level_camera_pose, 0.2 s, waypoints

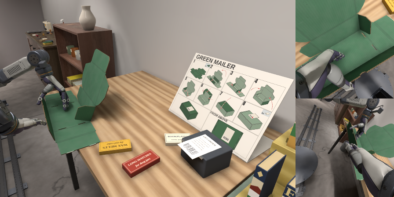R -416 436 531, -4 100 6, -12 -7 99, 28, tips 56 104 74, 27 144 96, 5 150 106, -18 144 97, -40 123 85. L -448 446 840, -26 86 -44, -83 -44 -36, 96, tips 15 9 123, 21 -104 125, 4 -105 125, -13 -105 122, -28 -103 103. Base. Camera 1293, 0 44 90, 100 0 0
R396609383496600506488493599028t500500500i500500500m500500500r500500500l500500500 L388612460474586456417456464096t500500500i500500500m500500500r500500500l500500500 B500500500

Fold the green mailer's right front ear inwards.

R394616383498600503492497600028t500499501i501500500m500503496 L387614460471584454419453465084t498495501m500499500r497500500l500499500
